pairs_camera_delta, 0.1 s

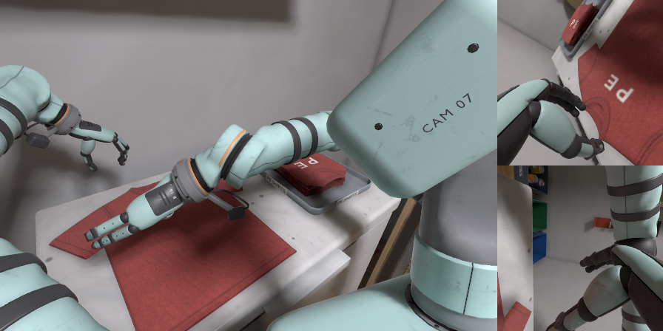R -186 91 383, -69 37 63, -56 29 -78, 81, tips 13 -10 103, 18 89 104, 3 90 105. L -329 -5 574, -13 79 60, -80 27 -53, 44, tips 13 -11 104, 18 -68 106, 4 -68 105. Base. Camera 447, 5 -86 -51

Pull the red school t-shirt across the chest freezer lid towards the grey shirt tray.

R: position x=+25 y=+37 z=+7 rotation rx=-12.4 ry=+12.6 rz=-10.0 thumb thumb_x=+0 thumb_y=+0 thumb_z=+0 index index_x=+0 index_y=+0 index_z=+0 middle middle_x=+0 middle_y=+0 middle_z=+0 | L: position x=+0 y=+0 z=+0 grip=+1 thumb thumb_x=+0 thumb_y=+0 thumb_z=+0 index index_x=+0 index_y=+0 index_z=+0 middle middle_x=+0 middle_y=-1 middle_z=+0 | base forward=+0 left=+0 turn_left=+0.0
